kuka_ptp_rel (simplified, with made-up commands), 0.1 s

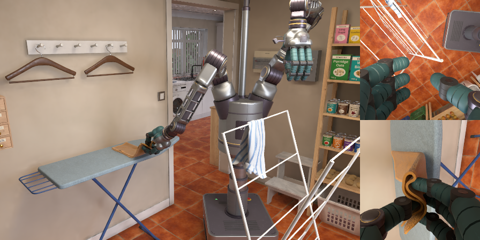R joints -1 69 -52 109 -42 34 -27, 294 -695 979, -57 -59 -57, 40 41 -82, 1, tips 0 -13 231, 37 -4 230, 0 17 237, -37 -4 230. L joints 10 22 40 89 -33 83 40, 638 118 1496, 4 0 -100, -99 -9 -4, 42, tips 0 37 232, 37 -34 234, 0 -34 235, -37 -34 235. Torso joints 298. Camera 2117 -471 1646, -97 0 -25, 0 100 -1

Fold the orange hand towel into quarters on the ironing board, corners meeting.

R: PTP_REL {A1 0.97, A2 -3.71, A3 -0.44, A4 1.69, A5 -0.90, A6 -2.40, A7 -1.98}
R: GRIP(0.0)
L: GRIP(42.8)
